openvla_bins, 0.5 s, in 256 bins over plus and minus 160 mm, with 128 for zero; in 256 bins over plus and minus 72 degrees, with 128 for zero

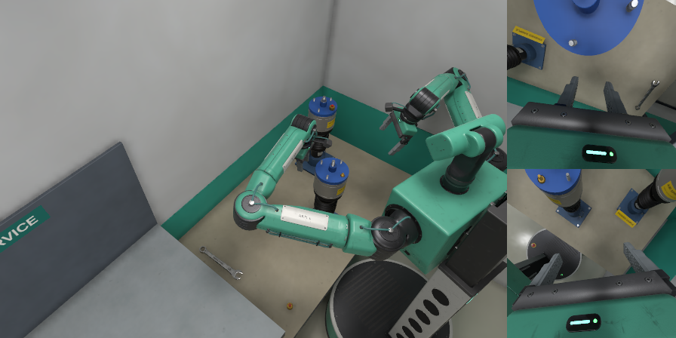R 506 -111 1379, -30 55 78, -8 -83 56, 110. L 195 -21 1435, 10 61 78, -48 72 -50, 46. Base. Camera 2091, -4 -65 -76

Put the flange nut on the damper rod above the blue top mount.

128 128 128 128 128 128 255 64 168 188 132 107 104 93 128 128 128
